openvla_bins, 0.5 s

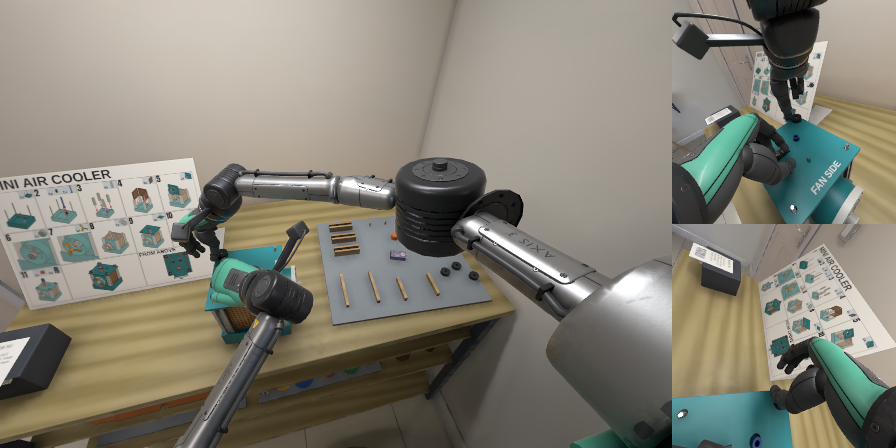R -287 65 590, -1 75 67, -94 -23 24, 27, tips 19 28 123, 24 70 125, 6 71 125, -10 40 66, -21 39 60. L -182 111 544, -9 31 95, 95 32 -1, 3, tips 18 -35 124, 16 -62 125, 6 -43 74, -10 -40 66, -22 -39 59. Base. Head -14 41. Camera 616, 0 -74 -67

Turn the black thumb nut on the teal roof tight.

122 123 134 128 128 128 77 125 124 129 128 128 128 128 128 128 128 128 128 128 128 128 128 128 128 128 128 128 80 126 130 127 128 128 128 128 128 128 128 128 128 128 128 128 128 128 128 128 128
